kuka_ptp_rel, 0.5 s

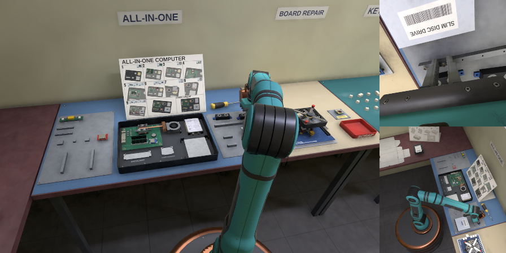R joints 18 2 109 0 69 -25, 627 -179 29, 0 0 -100, -14 99 0, 18. Camera -293 213 786, 75 -8 -65, -7 -100 3

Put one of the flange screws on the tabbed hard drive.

PTP_REL {A1 0.00, A2 0.12, A3 -0.07, A4 0.03, A5 0.10, A6 -0.01}
GRIP(9.6)
